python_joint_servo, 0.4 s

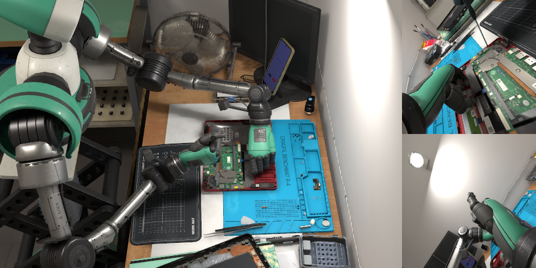R joints 15 40 -54 117 81 49 36, 455 -39 217, 50 77 40, 79 -59 16, 0, tips 54 100 77, 23 46 56, 5 45 53, -12 42 47, -29 41 43. L joints 53 4 -34 57 60 -81 -68, 555 -10 10, 0 1 -100, 6 100 1, 1, tips 18 -35 106, 18 -59 108, 7 -43 74, -10 -40 65, -21 -39 59. Torso joints 225. Base. Camera 439 -1183 1246, -2 73 -68, 100 -3 -6
right.servo_j([0.257, 0.699, -0.943, 2.040, 1.415, 0.849, 0.628])
right.gripper.move(0.000)
right.move_thumb(0.054, 0.100, 0.077)
right.move_index(0.023, 0.046, 0.056)
right.move_middle(0.005, 0.045, 0.053)
right.move_ring(-0.012, 0.042, 0.047)
right.move_little(-0.029, 0.041, 0.043)
left.servo_j([0.932, 0.065, -0.595, 1.002, 1.038, -1.420, -1.191])
left.gripper.move(0.001)
left.move_thumb(0.018, -0.035, 0.106)
left.move_index(0.018, -0.059, 0.108)
left.move_middle(0.007, -0.043, 0.074)
left.move_ring(-0.010, -0.040, 0.065)
left.move_little(-0.021, -0.039, 0.059)
torso.move(0.225)
base.move(0.000, 0.000, 0.000)

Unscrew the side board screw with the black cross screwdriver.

right.servo_j([0.413, 0.876, -1.048, 2.008, 1.196, 0.736, 1.115])
right.move_thumb(0.055, 0.100, 0.077)
right.move_index(0.023, 0.048, 0.055)
right.move_middle(0.005, 0.047, 0.052)
right.move_ring(-0.013, 0.043, 0.047)
right.move_little(-0.029, 0.042, 0.043)
left.servo_j([0.931, 0.063, -0.599, 0.988, 1.035, -1.416, -1.197])
left.gripper.move(0.003)
left.move_index(0.017, -0.062, 0.111)
left.move_middle(0.006, -0.044, 0.075)
left.move_ring(-0.010, -0.040, 0.066)
left.move_little(-0.021, -0.038, 0.059)
